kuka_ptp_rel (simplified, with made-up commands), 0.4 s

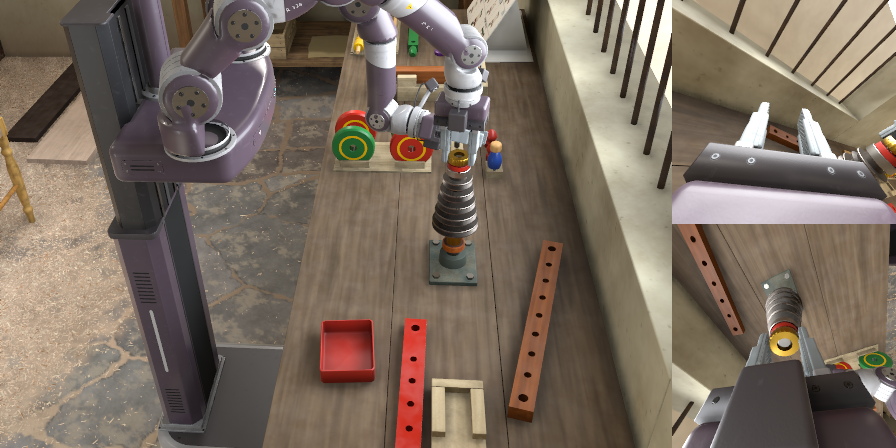R joints -14 41 17 74 0 48 118, 532 -74 1079, 0 0 -100, -97 24 0, 41. L joints -4 52 53 73 -14 -84 -155, 584 94 1017, 94 -32 -8, -26 -87 41, 42. Torso joints 859. Base. Camera 447 -1319 1869, -10 79 -61, 99 9 -5

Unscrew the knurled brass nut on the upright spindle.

R: PTP_REL {A1 0.02, A2 -0.60, A3 0.44, A4 0.35, A5 0.17, A6 -0.43, A7 -47.89}
R: GRIP(0.6)
L: PTP_REL {A1 3.40, A2 9.41, A3 -0.38, A4 -7.73, A5 -16.83, A6 -2.78, A7 -6.55}
L: GRIP(44.6)
